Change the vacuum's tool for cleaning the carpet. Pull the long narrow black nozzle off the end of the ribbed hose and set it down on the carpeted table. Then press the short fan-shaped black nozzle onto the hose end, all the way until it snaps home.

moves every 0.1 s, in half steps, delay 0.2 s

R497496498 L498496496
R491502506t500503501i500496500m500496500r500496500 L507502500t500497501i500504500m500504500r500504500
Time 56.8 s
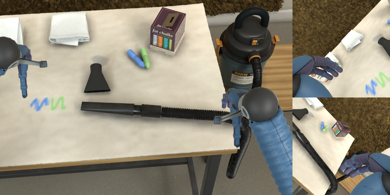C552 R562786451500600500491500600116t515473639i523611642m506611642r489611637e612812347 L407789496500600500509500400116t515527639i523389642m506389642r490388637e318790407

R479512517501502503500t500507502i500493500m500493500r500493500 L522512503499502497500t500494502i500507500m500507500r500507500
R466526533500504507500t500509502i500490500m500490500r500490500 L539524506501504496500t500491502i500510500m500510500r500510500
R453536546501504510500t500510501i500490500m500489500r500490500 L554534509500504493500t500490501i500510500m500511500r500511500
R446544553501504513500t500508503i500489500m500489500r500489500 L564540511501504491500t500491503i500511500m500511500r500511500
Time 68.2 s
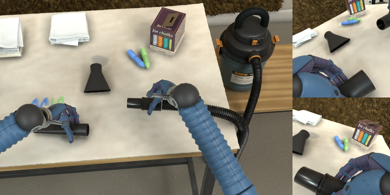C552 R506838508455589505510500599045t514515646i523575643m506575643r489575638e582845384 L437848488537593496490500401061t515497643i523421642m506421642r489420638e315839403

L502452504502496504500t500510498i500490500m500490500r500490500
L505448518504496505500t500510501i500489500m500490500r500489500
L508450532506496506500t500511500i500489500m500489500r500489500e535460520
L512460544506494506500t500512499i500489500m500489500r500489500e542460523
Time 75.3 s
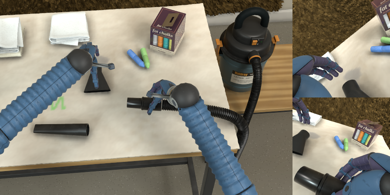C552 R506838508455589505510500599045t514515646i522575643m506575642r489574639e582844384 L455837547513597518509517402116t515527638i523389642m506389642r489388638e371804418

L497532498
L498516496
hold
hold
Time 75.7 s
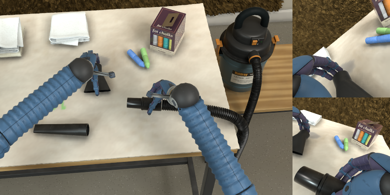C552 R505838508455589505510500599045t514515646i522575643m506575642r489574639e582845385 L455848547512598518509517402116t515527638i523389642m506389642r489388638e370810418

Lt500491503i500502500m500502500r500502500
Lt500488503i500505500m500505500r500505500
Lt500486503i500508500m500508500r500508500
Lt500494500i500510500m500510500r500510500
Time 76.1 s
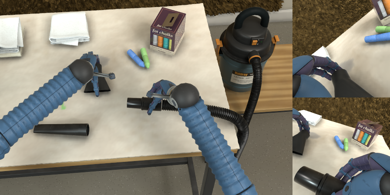C552 R506838508455589505510500599045t514515646i522575643m506575642r489574639e582845385 L455849547512598518509517402114t515520641i523391642m506391642r489391638e370810418

Li500511500m500511500r500511500
Li500501500m500499500r501500500
Lt500491503i499501501m500498500r501500500
Lt500483504i499505501m500499500r501499500
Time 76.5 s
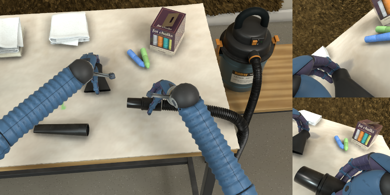C552 R506838508455589505510500599045t514515646i522575643m506575642r489574639e582845385 L455849547512598518509517402100t515516641i524399642m506402642r489400638e370810418

L498494496t501479504i499511502m500504500r500501500
L498488496t501482502i499512501r500502500
L497480498t501483502i499513501m500504500
L498470496i499514501r500502500
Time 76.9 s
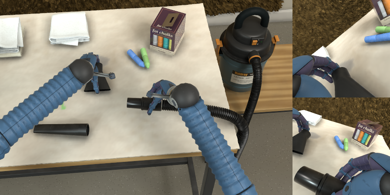C552 R506838508455589505510500599045t514515646i522575643m506575642r489574639e582845385 L455848547512598518509517402098t515511643i523397642m506400642r489398638e370810418

L498468496r500502500
L498476496i499512501r500502500
hold
hold
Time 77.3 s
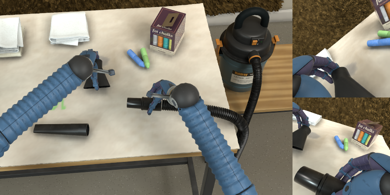C552 R506838507455589505510500599045t514515646i522575643m506575642r489574639e582845385 L455843547512598518509517402097t514512642i523399642m507401642r489400637e370807418

hold
hold
L500494481502514501500e493492503
L500492467502526501500t502482502m499502500r500502500e467496502
L498490463500532500500e461508498
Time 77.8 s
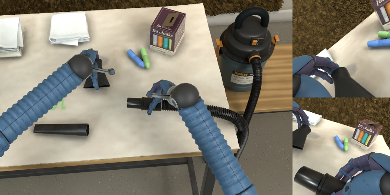C552 R506838508455589505510500599045t514515646i522575643m506575642r489574639e582845385 L455843547513598518508517402097t514512642i523399642m507402642r489400637e370807418

L501494462498534499500e468518498
L503494463499536497500e471516500
L501496465499536497500e474514500
L502496468500536500500e482514498
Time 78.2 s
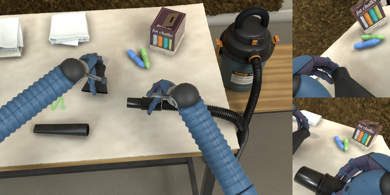C552 R506838507455589505510500599045t514515646i522575643m506575642r489574639e582845384 L456843538517598515481518403096t515511642i523399642m506402642r489401637e357808417

Ri499477494m500488496 L502494468500536500500e488518500
R499496497 L500494467498534499500e489522498
L500496467498534499500e494528498
L503496466498536499500e500524500
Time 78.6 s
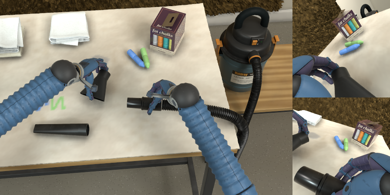C552 R506838508455589505510500599045t514515646i523575643m506575643r489574639e582844384 L457842532519598511460518410096t515511642i523399642m506402642r489401637e352809417

L501500465498536499500
L501502465501534498500
L503508466501532498500
L502520475498520499500
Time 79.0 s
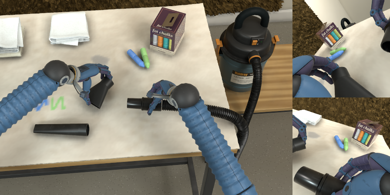C552 R506839508455589505510500599045t514515646i523575643m506575643r489574639e582845384 L457843525521598505438517423096t515511642i523399642m506402642r489401637e348813416

L501526484498508499500t501488502i500509502
L498516492t500496501i500503501m500501500
Lt500501500i499500500m500499500r500499500
Li499500500
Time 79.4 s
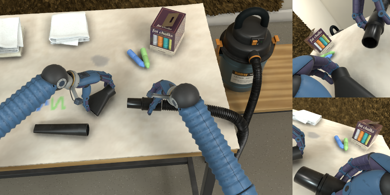C552 R506838508455589505510500599045t514515646i523575643m506575643r489574639e582845384 L458848521522597502429518432097t515512642i523398642m506402642r489401637e346819416

Lm500498500r500498500
Lt500500501i501500500r500498500
Lt500502501i500498500m500496500r500495500
Lt501505500i500494500m500493500r500491500
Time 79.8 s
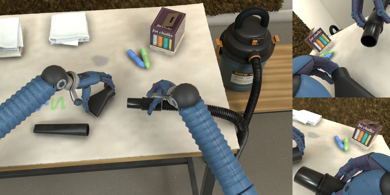C552 R506838508455589505510500599045t514515646i523575643m506575643r489574639e582845384 L458848521522597502429518432101t515514642i522396642m506400642r489400637e346819416

Lt501512496i500491500m500491500r501489499
Li500494500m500492499r501490500
Lt500507497i500499500r501496500
Lm500498500
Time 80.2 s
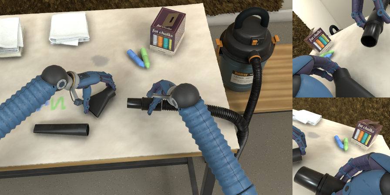C552 R506838508455589505510500599045t514515646i523575643m506575643r489574639e582845384 L458848521522597502429518432116t516525640i523387642m506391642r489389637e346819416

hold
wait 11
L503476499
L505458503t500491503i500503501m500502500r500502500
Rt503534498i497477494 L507452504497490501500t500487503i500507501m500506500r500506500e527466506
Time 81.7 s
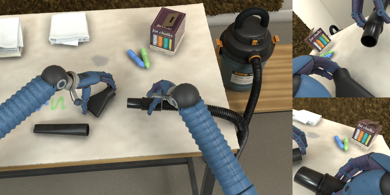C552 R506838508455589505510500599045t514515646i523575643m506575643r489574639e582845384 L458848521522597502429518432116t515527639i523389642m506389642r490388637e346819416

L505464503494480498500t499487504i500510500m500509500r500509500
L502472501495472497500t499490502i500510500m500510500r500510500
L500482500493466496500t500490500i500510500m500510500r500510500
R497494498 L497484501493464496500t500493499i500510500m500511500r500511500
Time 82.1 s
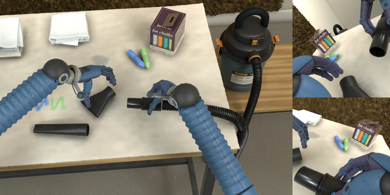C552 R506838507455589505510500599044t515516646i522575643m505575643r489574639e582845384 L460840522523597501436516425102t515514642i523398642m506396642r490395637e348812416

L500486500493466496500t500496499i500511500m500511500r500511500
L500488500493466496500t500498503i500502500m500502500r500506500
L501488498494466494500t500489506i500508500m500504500r500505500e513482502
L501488498494466494500t500505500i500502500r500502500
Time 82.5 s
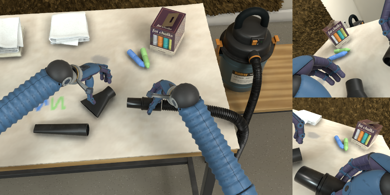C552 R506838507455589505510500599044t515516646i522575643m505575643r489574639e582845384 L460838523525597503458513410080t515505642i523411642m506410642r490409637e347808416

Rt501534497 L499488497494466494500t500503497m500504500
L501490498494466494500t500505495m500502500
L502490501496464492500t500498498
L503490499496464492500
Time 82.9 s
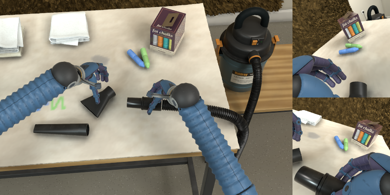C552 R506838507455589505510500599045t515515646i522575643m505575643r489574639e582845384 L461836523529596505483510402081t515508643i523413642m506412642r490412637e348805416

L501490498497466493500t500493502i500505500m500503500
L502490501497466493500t500482504i500512499m500507499e528490501
Rt500533498 L502492501498466492500t500499500i500499500m500499500e528492504
Re498500503 L504492501498466492500m500497500e531496504
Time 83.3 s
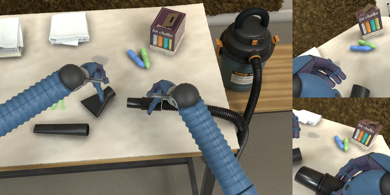C552 R506838508455589505510500599045t515515645i522575643m505575643r489574639e582844384 L462835524533594510509508401073t515503643i523416642m506414642r490412637e351802417

L504498501498466492500e536502504
L506490502498466492500
L503496499498464492500
L504498501501464491500
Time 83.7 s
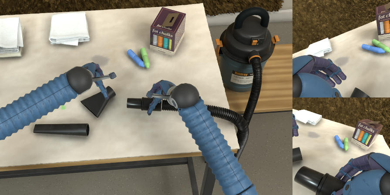C552 R506838508455589505510500599045t515515645i522575643m505575643r489574639e583844384 L463834526535592517534505406075t515503642i523413642m506413642r490412637e355801417

L506496502503466492500
L506498502503466492500
L507498500500468493500e549502501
L504498501501480496500
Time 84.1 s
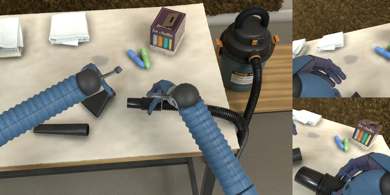C552 R506838508455589505510500599045t515515645i522575643m505575643r489574639e583844384 L464834527536589527557502418076t515504642i523413642m506413642r490412637e361802417

hold
L498498496
L498496496500500500500
hold
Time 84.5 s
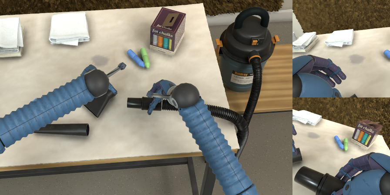C552 R506838507455589505510500599045t515515645i522575643m505575643r489574639e583844384 L465834528535588532567500426076t515504642i523413642m506413642r490412637e364801417

L499504497t500498500i500503500m500503500r500503500
L499520497500498500500t500496500i500505500m500505500r500507500
L501538498m500505500r500505500
L501548498500498500500t500495501i500505500m500505500r500505500e516530501
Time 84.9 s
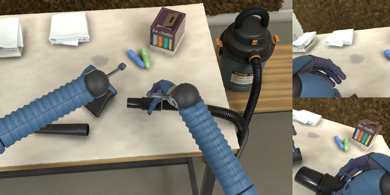C552 R506838507455589505510500599045t515515645i522575643m505575643r489574639e583844384 L465836528534588532567500426073t515503642i523415642m506414642r490413637e364802418

L498548499t500495501i500505500m500505500r500505500e513528502
L497536498501498498500i500502500m500501500e513526502
L497522498t500485502i500508498m500504499e512520500
Lt500500499i500501500m500501500
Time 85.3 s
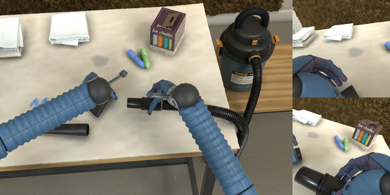C552 R506839508455589505510500599045t515515645i522575643m505575643r489574639e583844384 L466846528534588532568500427060t515496643i523421642m506421642r490421637e364807418

Lt500496501i500503500m500502500r500504500
Lt500507499i500497501r499500500
Lt499500500i500503500m500503500r499503500
Lt500502499i500505500m500505500r499500500
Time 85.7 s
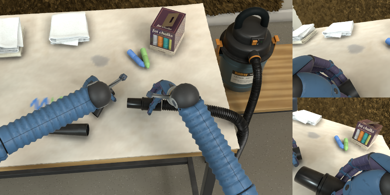C552 R506838507455589505510500599045t515515645i522575643m505575643r489574639e583844384 L466848528534588532568500427053t515491644i523424642m506422642r490424637e364808418

Lt500501500i500505500
Li500501500m500505500r501500500
Li500499500m500505500
Lm500505500
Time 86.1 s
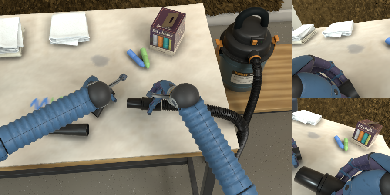C552 R506838508455589505510500599045t515515645i522575643m505575643r489574639e583844384 L466848528534588532568500427052t515494644i523427642m506427642r489424637e364808418

Rt499533498 Li500501500m500499500
Lt500485502i500509498m500503499r500502500
Lt501469502i499517496m500507498r500504499
Lt502458500i498522493m500512496r500506499
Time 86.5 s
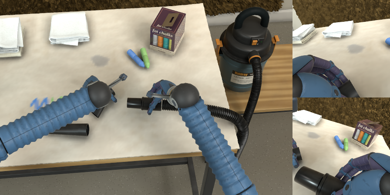C552 R506838508455589505510500599045t514515645i522575643m505575643r489575639e583844384 L466848528534588532568500427051t515495644i523427642m506430642r490424637e364808418

L498486496500504500500i498522493r500506499
L496470495499512497500t501464497i498526491m499516494r500507498
L497458491498520496500t501465497i498526492
L497460483497530493500
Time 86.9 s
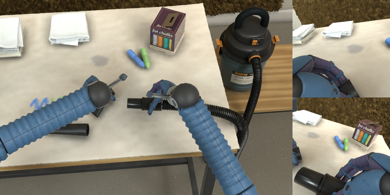C552 R506838508455589505510500599045t513515645i522575643m505575643r489575639e583844384 L466847528535588531567500426040t515484646i523428642m507430642r490425638e362807418

Rt502533499 L499470476496536492500m500515495
L497482472496538492500e462514496
L499488468496538492500e466516497
L501492469494538491500e472524496
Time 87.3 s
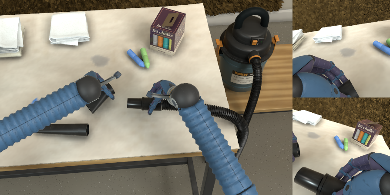C552 R506838507455589505510500599045t513516645i522575643m505575643r489575639e583844384 L466840524545587520549495413040t515485646i523429642m506431642r490425637e353808417

L504496469494538491500e479526498
Rt502533498 L504498472493538493500
L510498471493538493500
L517498470493538493500
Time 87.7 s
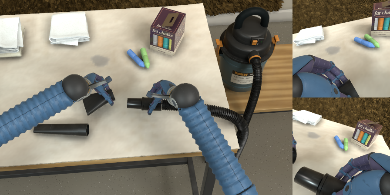C552 R506838507455589505510500599044t514516646i522575643m505575643r489575639e583844384 L468840517552585503523490403040t515485646i523429642m507431643r490425637e346811416

L523498477493534496500
L532500485493528496500
L530500491495520497500
hold
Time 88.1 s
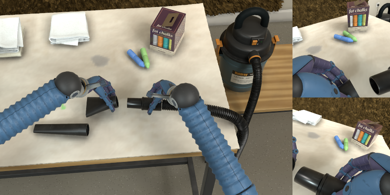C552 R506838507455589505510500599044t514516646i522575643m505575643r489575639e583844384 L472840511554583485497484401040t515485646i523429642m507431643r490425637e349816416

L501494498501502498500
Lt503464497r500507499
hold
hold
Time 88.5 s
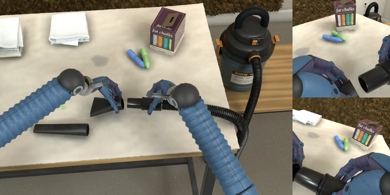C552 R506838508455589505510500599044t514516646i522575643m505575643r489575639e583844384 L475841510554582480490483402040t515485646i523429642m507431643r490425637e351817417

L507494497
L515490495
L515490495
L511494498
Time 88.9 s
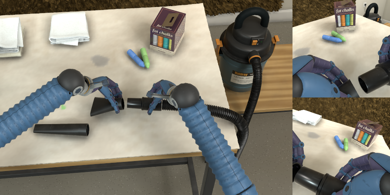C552 R506838508455589505510500599044t514516646i522575643m505575643r489575639e583844384 L476841510554582480490483402041t515485645i523429643m507431643r490425638e353817417

L509496497t502465498m499515494
L509496497
L505492496e516494501
Rt503533498 L502490497
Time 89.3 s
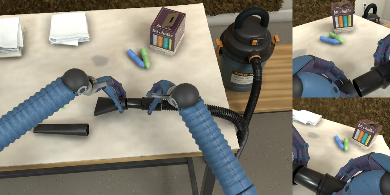C552 R506838508455589505510500599044t514516646i522575643m505575643r489575639e583844384 L479840510554582480490483402041t515485645i523429643m506431643r490425638e355816417

L501488498
L502490497
L502488497499500504500
L499488497501500510500
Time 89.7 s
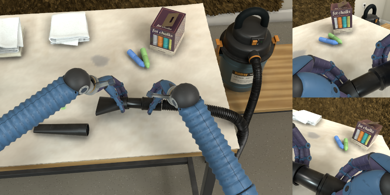C552 R506838507455589505510500599044t515516646i522575643m505575643r489575639e583844384 L480839510554582480490483402041t515486645i523429643m506431643r490425638e356815417

L502488497503500517500
L505488496503500521500
L508490496502500523500
L508494496501500520500
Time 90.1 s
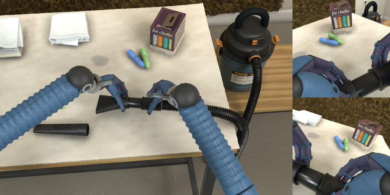C552 R506838507455589505510500599044t515516646i522575643m505575643r489575639e583844384 L481838510547586481492483402041t515485645i523429643m506431643r490425638e360809418

L507494497502500516500e545472501
L507496497500500512500
L505494496500500507500e530482498
hold
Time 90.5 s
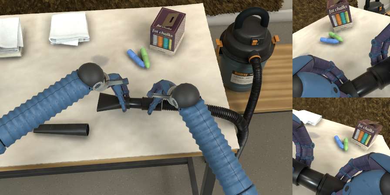C552 R506838508455589505510500599044t515516646i522575643m505575643r489575639e583844384 L482838510535592482494483402041t515485645i523429643m506431643r490425638e366803418

hold
hold
L501494496
L505494496
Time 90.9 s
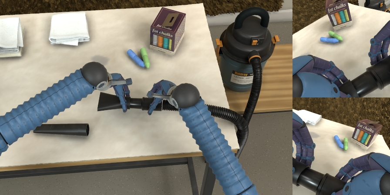C552 R506838508455589505510500599044t514516646i522575643m505575643r489575639e583844384 L482838510533593482495482402041t515485645i523429643m506431643r490425638e367801418

L512496496503502499500e524496499
L519496493506502499500e524492499
L523494491508500498500e520496499
L521498490513500499500
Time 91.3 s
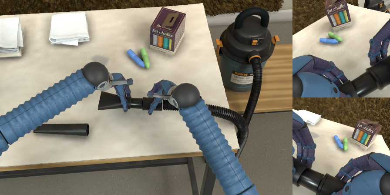C552 R506838508455589505511500599044t514516646i522575643m505575643r489575639e583844384 L484838510533593483494484401041t514485645i523429643m506431643r490425638e368800417

L521500490518500498500
L521496490523502498500
L520496487525502498500
L522498485525502498500
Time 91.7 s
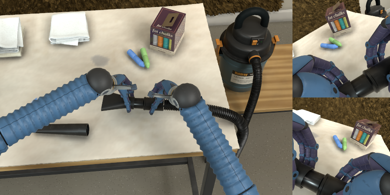C552 R507838508455589505511500599044t512516646i522575643m505575643r489575639e583844384 L486838510533594494495496400041t512485645i523429643m505431643r489424638e365799417

L520498487525502498500
L520500487524502497500e502504501
L519500489521502497500t506465499i498524492
Rt505537497i499476492r501491497 L519500489518502498500t504462498i498523492m501513495r500507498
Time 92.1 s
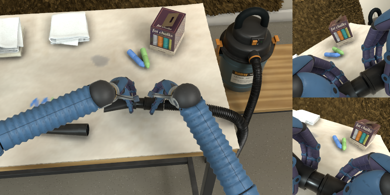C552 R507838508455589506512500599044t512516646i522575643m505575643r489575639e583844384 L489838510534593511495513401041t512485645i523429643m505431643r489425638e361798417

L521496490516504498500
L521498490513504499500
Rt506537497r501492497 L521498490510504499500
hold
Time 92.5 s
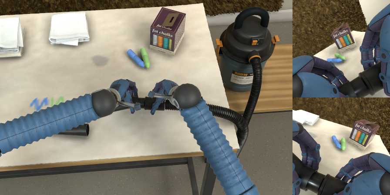C552 R508838508455589506512499599044t510516646i522575642m505576642r489576639e583844383 L490838510534592520495523403040t511485645i522429643m505430644r489425638e360798417

hold
Rr501493498
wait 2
L518498495494502498500
L517498497483502501500
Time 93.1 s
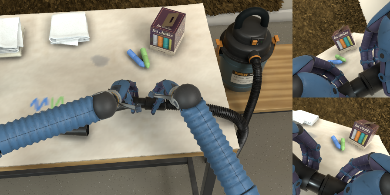C552 R508838508455589507513499599044t509516646i521575642m505576642r489577638e583844383 L490838509534591521495524403040t511485645i522429642m505430644r489425638e360799417

L517496499476504501500
L517496497474504500500e554500502
L516496494483504501500e543502500
Le533504500
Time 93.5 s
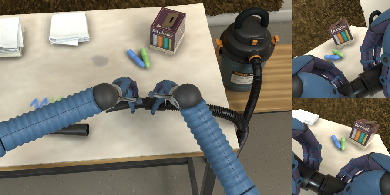C552 R508838508455589506512500599044t510517646i521575642m505576643r489576638e583844384 L491838510534594506496508400040t509485645i522430642m505430643r489424638e365798417

L513498492498504499500
hold
hold
hold
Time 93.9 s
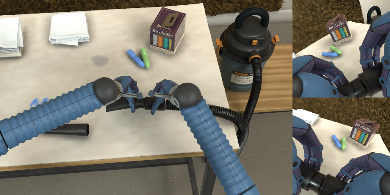C552 R508838508455589505512501599044t511517646i521576642m505576643r489576638e583843384 L491838510534594504495506400040t509485645i522430642m505430643r489424638e366797417

L503498492
L491498492
L482498495
L479496496
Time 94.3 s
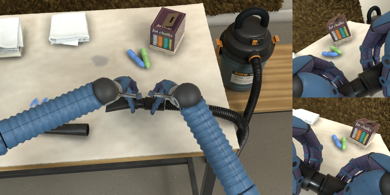C552 R507838508455589505512501599044t511517646i521575642m505576643r489576638e583843384 L489838510534594504495506400040t511485645i522430642m506430643r489424638e364798417

L482496498t504462497r500506498
L486496500
L488496500t501462497
R499496497t502536497 L491498499
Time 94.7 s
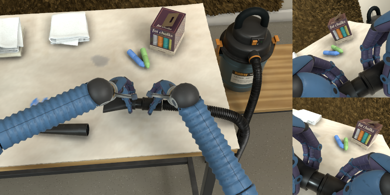C552 R506839507455589504510501599044t513517646i522576643m505576643r489576638e582844384 L487838509534594503494506400040t513485645i523429642m506430643r490424638e361798417

R499506497 L497510498
R499518497 L501522498
R499528497 L501532498t500463497m499514494e518520502
R498532499 L499534497
